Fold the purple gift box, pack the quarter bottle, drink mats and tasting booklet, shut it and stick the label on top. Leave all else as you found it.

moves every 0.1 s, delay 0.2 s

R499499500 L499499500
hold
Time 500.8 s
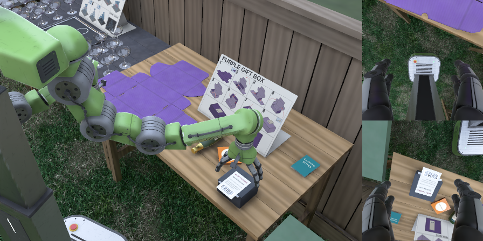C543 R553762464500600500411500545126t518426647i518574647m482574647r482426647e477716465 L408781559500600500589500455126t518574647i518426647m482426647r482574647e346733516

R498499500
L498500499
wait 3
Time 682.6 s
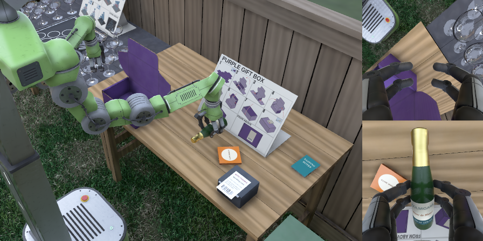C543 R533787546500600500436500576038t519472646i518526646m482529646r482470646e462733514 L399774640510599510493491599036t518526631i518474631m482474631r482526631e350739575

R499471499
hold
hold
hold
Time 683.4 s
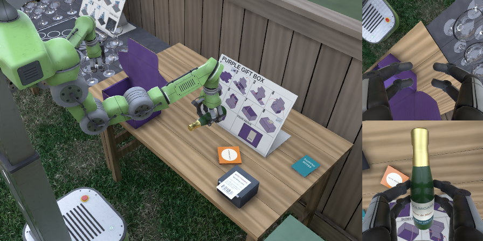C543 R528773548500600501442499582038t519472646i518526646m482529646r482470646e461725515 L399775640510599510493491599036t518526631i518474631m482474631r482526631e350739575

R450497522504520501500
R452498522504520501500
R452498522504521501500e468508495
R451498522504521501500
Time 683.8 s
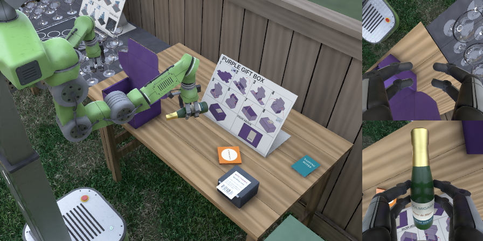C543 R506772557503600507469494595038t519472646i518526646m482529646r482470646e444729513 L399775640510599510493491599036t518526631i518474631m482474631r482526631e350739575

R451497521504520500500
R451496521505520500500
R451497521505520501500
R451498522504520501500
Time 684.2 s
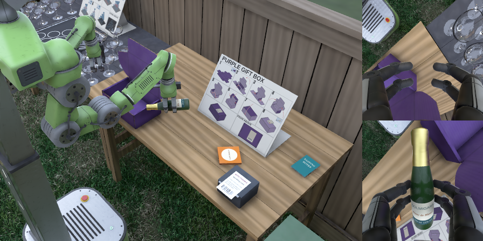C543 R486772566506599512498489599038t519472646i518526646m482529646r482470646e430731509 L399775640510599510493491599036t518526631i518474631m482474631r482526631e350740575

R451498522504520500500
R451497522504520500500
R451497521504520501500
R451497521505520501500
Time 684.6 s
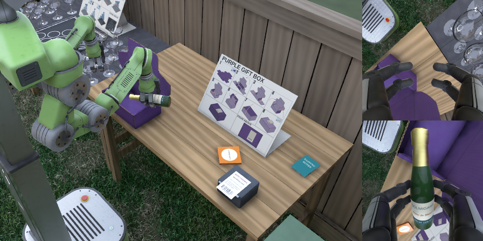C543 R466772576510598515528482594038t519472646i518526646m482529646r482470646e419732505 L399775640510599510493491599036t518526631i518474631m482474631r482526631e350740575

R452498521505520500500
R454498522504520500500
R464500523504519501500
R477503525504516501500
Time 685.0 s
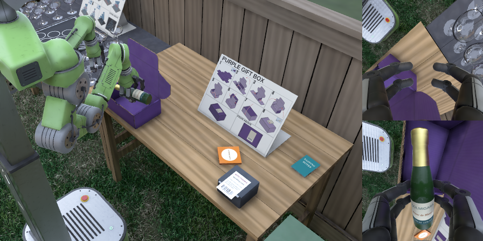C543 R445771585516597518554477581038t519472646i518526646m482529646r482470646e414734504 L399775640510599510493491599036t518526631i518474631m482474631r482526631e350740575

R497508527502509500500t499523492i501469487r501538484
R512511527
R513507517
R506501505
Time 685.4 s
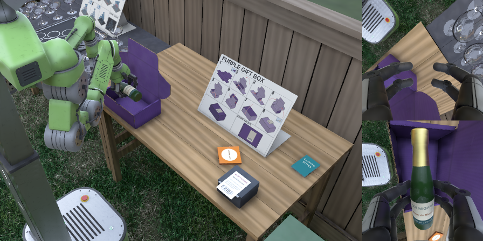C543 R438774596519597517569474568038t519472646i518526646m482529646r482470646e413733511 L399775640510599510493491599036t518526631i518474631m482474631r482526631e350740575

hold
hold
hold
hold
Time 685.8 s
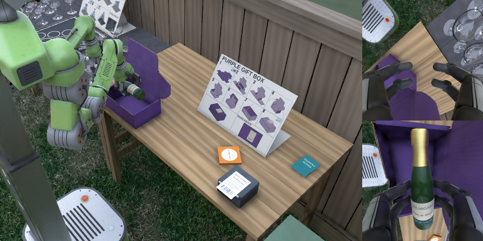C543 R441776600518597518569474568038t518472646i518526646m482529646r482470646e414734515 L399775641510599510493491599036t518526631i518474631m482474631r482526631e350740575

R501499499
R501499498
hold
hold
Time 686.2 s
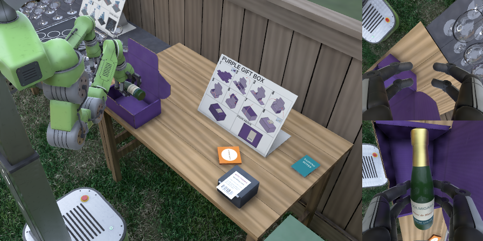C543 R441776600518597518568474568038t518472646i518526646m482529646r482470646e414734515 L399775641510599510493491599036t518526631i518474631m482474631r482526631e350740575

hold
R506514505
R512530511
R511539510
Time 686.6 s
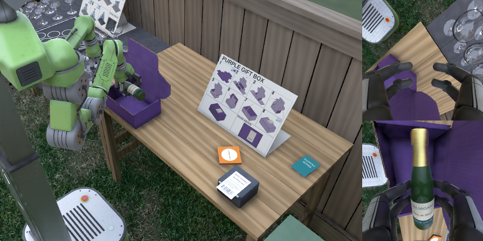C543 R441776600519597518568474568038t518472646i518526646m482529646r482470646e414734515 L399775640510599510493491599036t518526631i518474631m482474631r482526631e350740575

R506539506
R502534502
R500525500
R500519499
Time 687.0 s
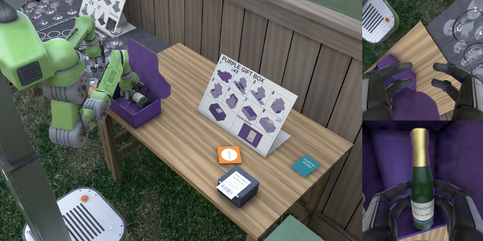C543 R446794604518597517569475568038t518472646i518526646m482529646r482470646e416739518 L399775641510599510493491599036t518526631i518474631m482474631r482526631e350740575

R500515499
R500508499
hold
L500499499
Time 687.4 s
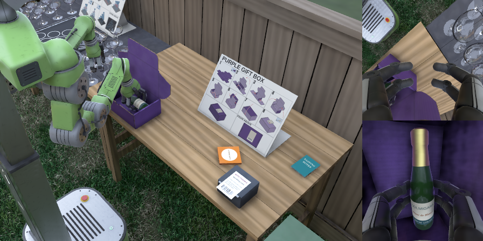C543 R446802604518597518569475568038t518472646i518526646m482529646r482470646e416742518 L399775640510599510493491599036t518526631i518474631m482474631r482526631e350740575

R499497499
hold
hold
R499498499
R499497499
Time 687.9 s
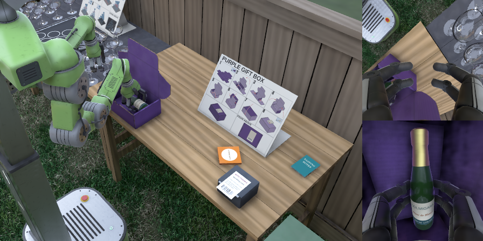C543 R446802604518597518568474568038t518472646i518526646m482529646r482470646e416743517 L399775641510599510493491599036t518526631i518474631m482474631r482526631e350740575

R499497499
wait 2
R500499499t500512497i500484495m500480494r500521494
Rt500501500i500499500m500499500r500501500
Rt500499500i500501500m500501500r500499500
Rt500499500i500501500m500501500r500499500
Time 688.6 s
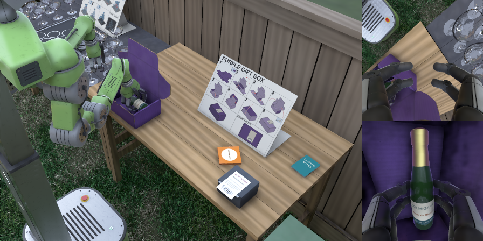C543 R445802604518597518568474568038t518472646i518526646m482529646r482470646e416742517 L399775641510599510493491599036t518526631i518474631m482474631r482526631e350740575

Rt500499500i500501500m500501500r500499500
Rt500498500i500502500m500502500r500498500
Rt500496500i500504500m500504500r500497500
Ri500503500m500503500
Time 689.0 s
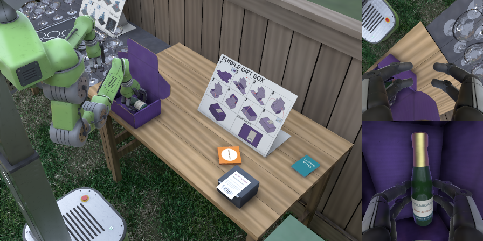C543 R446802604519597518568474568043t519470646i518528646m482531647r482467647e416742518 L399775641510599510493491599036t518526631i518474631m482474631r482526631e350740575

Rt500498500r500499500
hold
hold
hold
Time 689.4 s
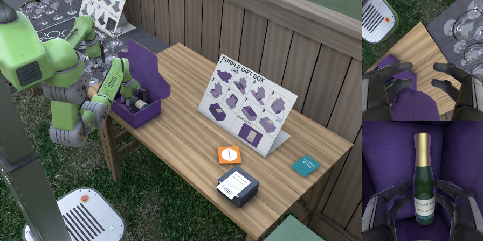C543 R446802604519597518568474568050t519466646i518532646m482535647r482465647e416742518 L399775641510599510493491599036t518526631i518474631m482474631r482526631e350740576

hold
Rm500499500
R498497498502500498500
R496493496506500494500
R495490494509500491500
R494488494510500490500i500502500
R497489497510500489500
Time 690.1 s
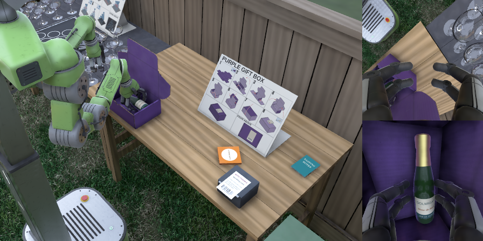C543 R445800604522595522567469567050t519466646i518532646m482535647r482465647e414743514 L399775641510599510493491599036t518526631i518474631m482474631r482526631e350740576

R502493501511500489500t500499500
R506496505511500489500i500502500m500501500
R508497507510500489500
R507497507510500489500
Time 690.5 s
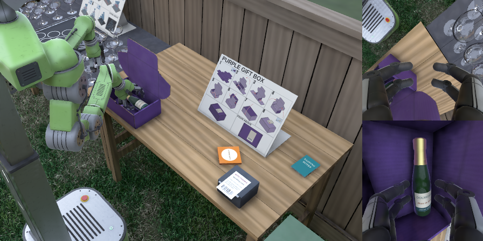C543 R444796603536586536561449561052t519466646i518533646m482534647r482465647e411747504 L399774640510599510493491599036t518526631i518474631m482474631r482526631e350740576

R506498506510500490500
R503493502505500495500
R496482495497500503500r500501500
R492475491492500509500
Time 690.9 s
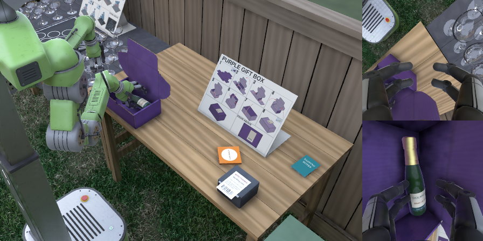C543 R448795607548574547552432552054t519465646i518535646m482535647r482464647e410750500 L399775640510599510493491599036t518526631i518474631m482474631r482526631e350740576

R491474491490500511500e502488514
R491475491488500512500e504487519
R491475492487500513500
R491478491487500513500
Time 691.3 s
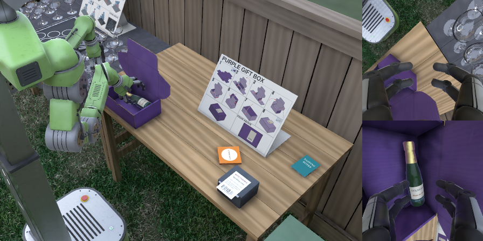C543 R445786604541581541558442557054t519465646i518535646m482535647r482465647e411746502 L399775640510599510493491599036t518526631i518474631m482474631r482526631e350740576

R490481489487500513500
R488482488487500513500e506484520
R487484487487500513500
R491488489490500510500e505488515
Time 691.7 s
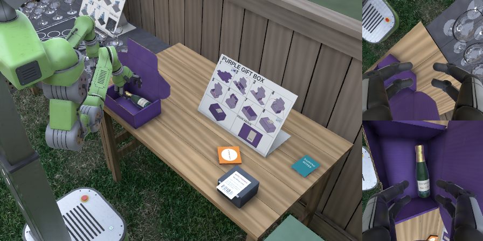C543 R441777600526593525566464566054t519465646i518535646m482535647r482465647e413739510 L399775641510599510493491599036t518526631i518474631m482474631r482526631e350739575

R495493494495500506500e503493508
hold
hold
hold
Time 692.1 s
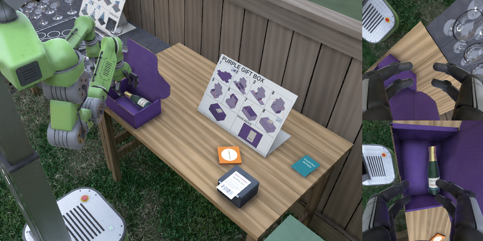C543 R437773596513598513570482569054t519465646i518535646m482535647r482465647e414734516 L399775641510599510493491599036t518526631i518474631m482474631r482526631e350739575

hold
hold
R501500498
hold
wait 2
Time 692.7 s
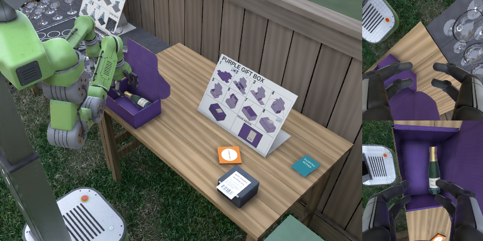C543 R437773596512599512570483569054t519465646i518535646m482535647r482465647e414734516 L399775641510599510493491599036t518526631i518474631m482474631r482526631e350739575

B500496500
B500484500
B500469499
B499456499
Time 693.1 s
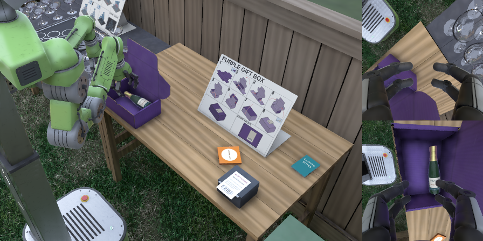C543 R437773595512599512570483569054t519465646i518535646m482535647r482465647e415734515 L399775640510599510493491599036t518526631i518474631m482474631r482526631e351739575

B499450499
B499451499
R498499500 B500458499
B500471500
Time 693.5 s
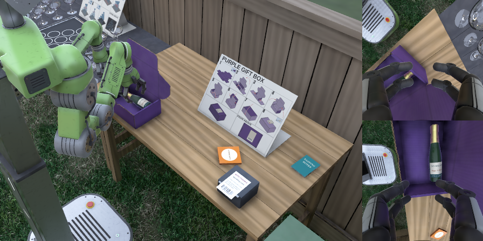C543 R449773582512599512570483569054t519465646i518535646m482535647r482465647e426734502 L411774628510599510494491599036t518526631i518474631m482474631r482526631e362739563

hold
R495500505499500499500
hold
hold
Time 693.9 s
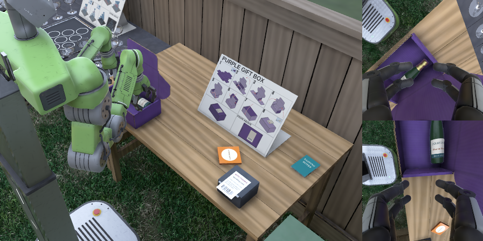C543 R459773572512599513570483569054t519465646i518535646m482535647r482465647e435734494 L421774617510599510494490599036t518526631i518474631m482474631r482526631e371739553

hold
hold
hold
hold
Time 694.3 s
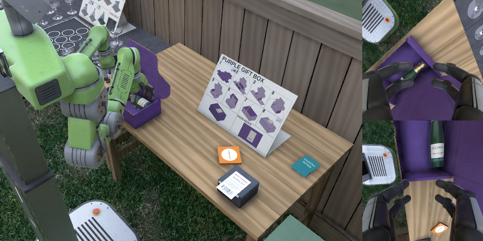C543 R457773574513599512570483569054t519465646i518535646m482535647r482465647e434734494 L419775619511599510494491599036t518526631i518474631m482474631r482526631e370739554

hold
hold
R519500489500504501500t500497500i500503500m500503500r500497500e505506498 Le500499500
R539501478499509502500t500491500i500509500m500508500r500491500
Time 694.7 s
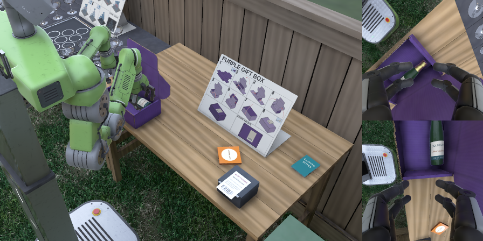C543 R458773573512599512570483569054t519465646i518535646m482535647r482465647e434734494 L419775618510599510494491599036t518526631i518474631m482474631r482526631e371739554

R548502474499511503500t500486500i500514500m500514500r500486500
R547502475499511502500t500483500i500517500m500517500r500483500
R547502475499511502500t500482500i500518500m500518500r500482500
R546501475499511502500t500485500i500519500m500518499r500481499
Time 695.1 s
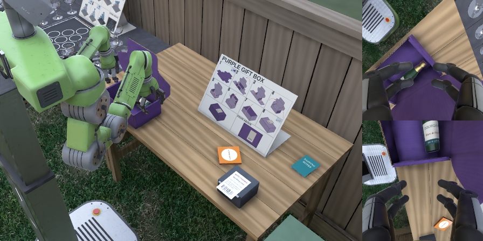C543 R471773567511599510577486562069t519457646i518542646m482542647r482458647e438735492 L419774619510599510494491599036t518526631i518474631m482474631r482526631e371739554

R545501475499510501500t500487500i500516500m500516499r500484499
R546502475499511501500t500491500r500489500
R546502475499511501500t500493500i500505500r500495500
R546501475499511501500t500496500m500502500
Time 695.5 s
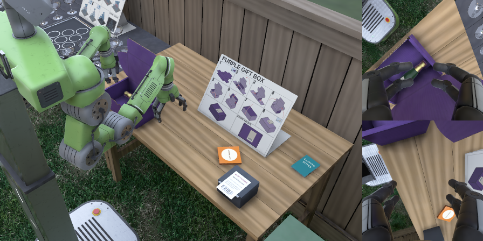C543 R491774557508599507587489549111t519437647i518564647m482563647r482436647e444734491 L419775619510599510494491599036t518526631i518474631m482474631r482526631e371739554

R546501475499510502500t500499500
R546502476499510502500
R546502476499511501500
R547501475499511501500
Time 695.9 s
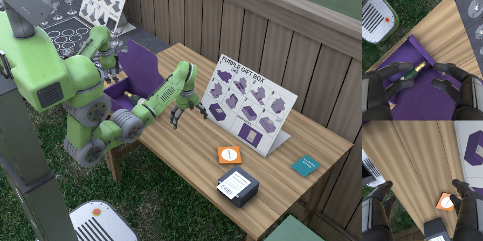C543 R511776546505600504594494534123t519430647i518569647m482569646r482431647e454732492 L419774619510599510494491599036t518526631i518474631m482474631r482526631e371739554

R546501475499511501500
R546501476499510501500
R544503477499510501500
R541507479499510501500
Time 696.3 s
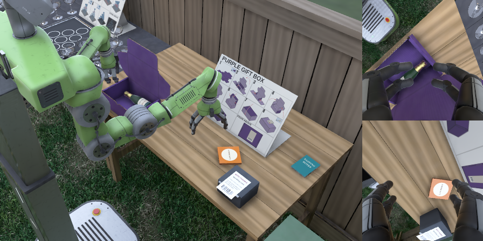C543 R532777536502600502598498519123t519431647i518569647m482569646r482431647e467728494 L419774619510599510494491599036t518526631i518474631m482474631r482526631e370739554

R532516483499508500500
R523522487499505499500
R511516494
R503505499
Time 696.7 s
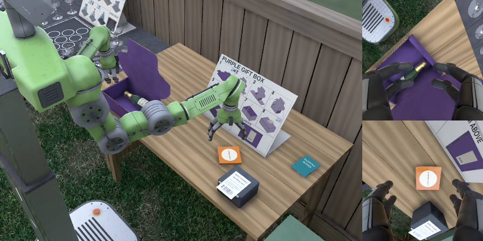C543 R549781527499600500600501505123t519431647i518569647m482569646r482431647e480724494 L420774618510599510494491599036t518526631i518474631m482474631r482526631e370739554

hold
hold
hold
hold
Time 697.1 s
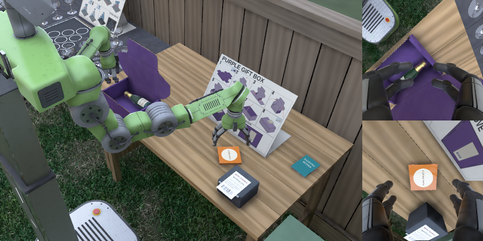C543 R553785526500600499600500503123t519431647i518569647m482569646r482431647e483726494 L419774618510599510494491599036t518526631i518474631m482474631r482526631e370739553

hold
R498499501
hold
R498499500
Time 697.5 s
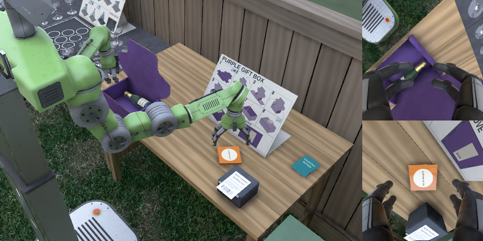C543 R553785526500600499600500503123t519431647i518569647m482569646r482431647e482726494 L420774618510599510494491599036t518526631i518474631m482474631r482526631e370739554

hold
hold
R499520500
R500539500
R500541500501499500500
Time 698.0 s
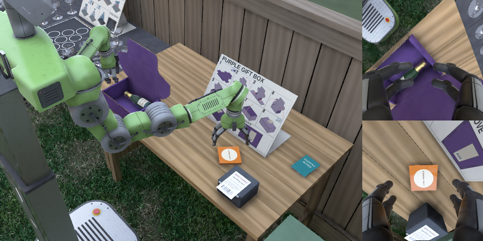C543 R552785526500600499600500504123t519431647i518569647m482569646r482431647e482726494 L419774618510599510494491599036t518526631i518474631m482474631r482526631e370739554

R500533500
R499528499
R499523499500500499500
R499513500
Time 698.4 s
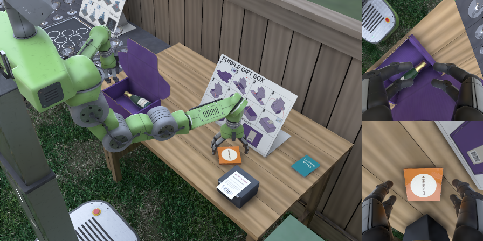C543 R553801527499600500600501504123t519431647i518569647m482569646r482431647e483731494 L420774619510599510494491599036t518526631i518474631m482474631r482526631e370739554

hold
hold
Rt500503500i500497500m500496500r500503500
Rt500509500i500492500m500491500r500508500
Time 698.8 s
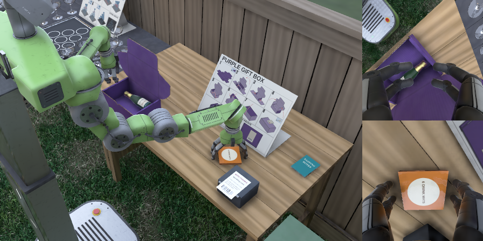C543 R553808526500600500600500504123t519431647i518569647m482569646r482431647e483734494 L419774618510599510494491599036t518526631i518474631m482474631r482526631e370739554

Rt500512500i500488500m500487500r500512500
Rt500510500i500488500m500488500r500512500
Rt500507500i500488500m500488500r500512500
Rt500505500i500488500m500488500r500512500
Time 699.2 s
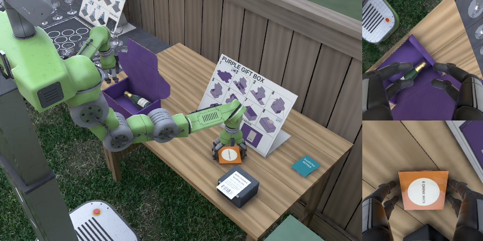C543 R553808527500600500600500504105t519440647i518561647m482559646r482440646e483734494 L419774618510599510494491599036t518526631i518474631m482474631r482526631e370739554

Rt500505500i500489500m500494500r500511500
Ri500500501m500500501r500500501
Rt500501501i500490501m500489501r500512501
Rt500508501i500478500m500477499r500522500
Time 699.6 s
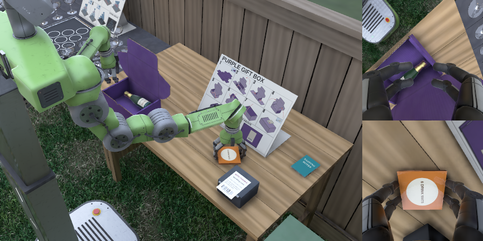C543 R553807527500600500600500504092t519446647i518553646m482553646r482446646e483734494 L419774618510599510494491599036t518526631i518474631m482474631r482526631e370739554

Rt500514501i500469498m500468497r500531498
Rt500515501i500472498m500471498
Rm500473498r500532498
Rt500515500
hold
Rr500531498
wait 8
R498500499
R499493499
R499483499
R500472500
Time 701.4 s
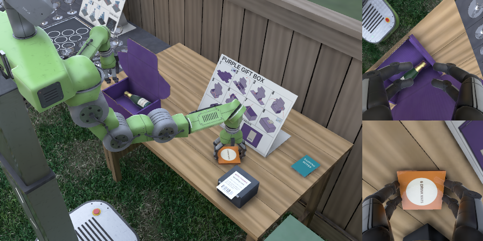C543 R553807526500600500600500504088t519446647i518550647m482550647r482446647e483734494 L419774618510599510494491599036t518526631i518474631m482474631r482526631e370739554

R499465500
R499459500
R498456500
R499455500
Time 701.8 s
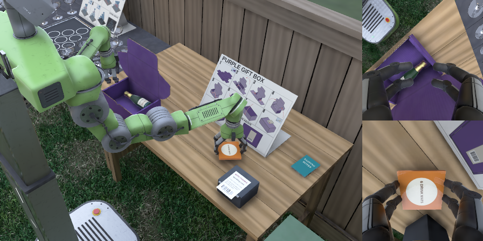C543 R553797526500600500600500504088t519446647i518550647m482550647r482446647e482730494 L419774618510599510494491599036t518526631i518474631m482474631r482526631e370739554

R499457500
R499472499
R499490499
hold
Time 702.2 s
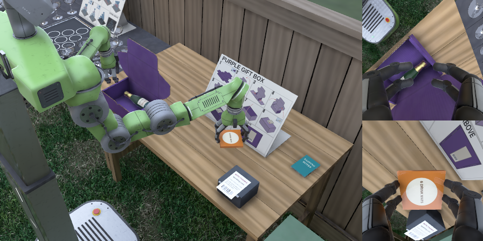C543 R553779527501600500600499504088t519446647i518550647m482550647r482446647e482722494 L419774618510599510494491599036t518526631i518474631m482474631r482526631e370739554

hold
hold
B495507500
B486518500
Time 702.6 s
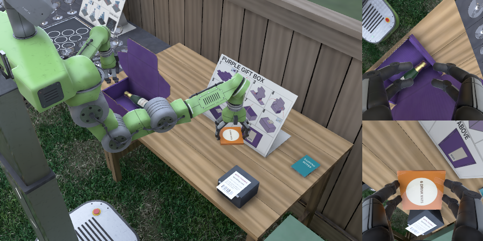C543 R553777526500600500600500504088t519446647i518550647m482550647r482446647e483720494 L419774618510599510494491599036t518526631i518474631m482474631r482526631e370739554

B477530500
B471539500
B467545500
B467545500
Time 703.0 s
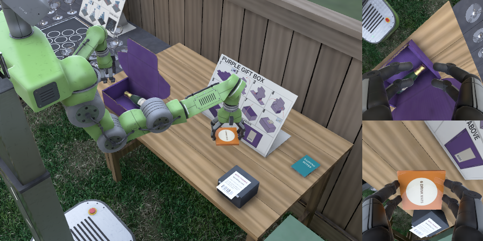C543 R546778527499600500600501504088t519446647i518550647m482550647r482446647e474720495 L413775620509599510494491599036t518526631i518474631m482474631r482526631e362739555

B470540501
B477531500
B486519500
hold
